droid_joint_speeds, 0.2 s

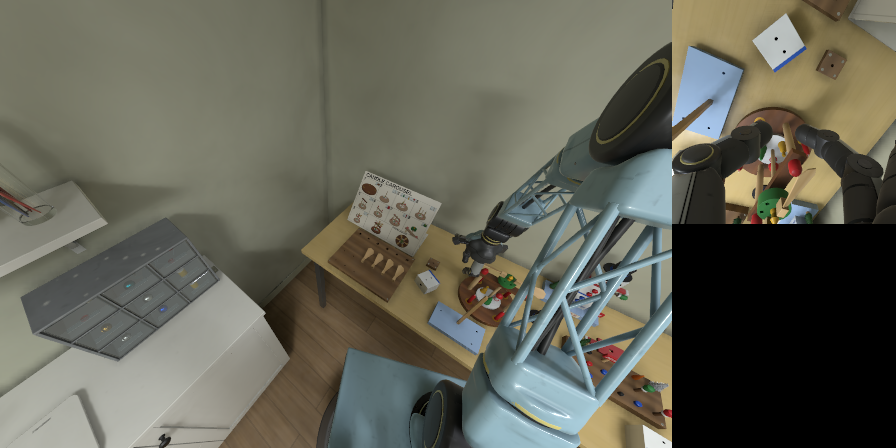R joints 12 27 -4 123 7 25 -20, 599 -143 1022, 9 -1 -100, 100 -2 9, 24, tips 0 -24 176, 30 122 159, 0 22 178, -30 125 157. Torso joints 608. Base. Camera 17 223 1758, 66 17 -73, 25 -97 0

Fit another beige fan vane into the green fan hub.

[-0.21, 0.14, 0.28, 0.02, -0.18, -0.13, -0.29, 0.84, 0.000, 0.000, 0.000, 0.000, 0.000, 0.000, 0.000, 0.000, 0.000, 0.000, 0.000, 0.000, 0.000, 0.000, 0.000, 0.00]
